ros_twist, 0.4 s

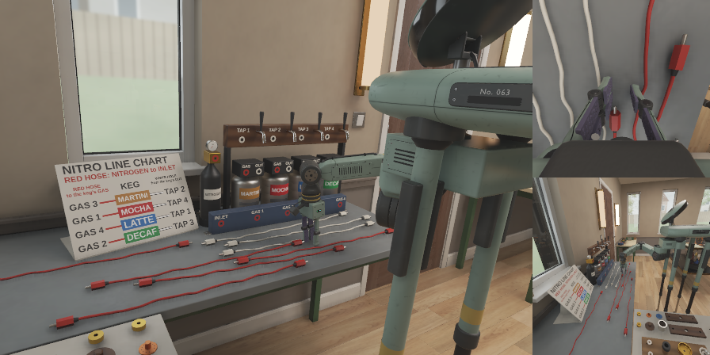R 625 -62 762, 0 -14 -99, -100 0 0, 29. Base. Camera -259 665 1271, 83 -49 -25, -50 -87 5

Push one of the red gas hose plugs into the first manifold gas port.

twist: {linear: {x: 0.034, y: 0.035, z: -0.007}, angular: {x: 0.00, y: 0.00, z: 0.00}}
gripper: {position: 0.028}
cmd_vel: {linear: {x: 0.000, y: 0.000}, angular: {z: 0.000}}
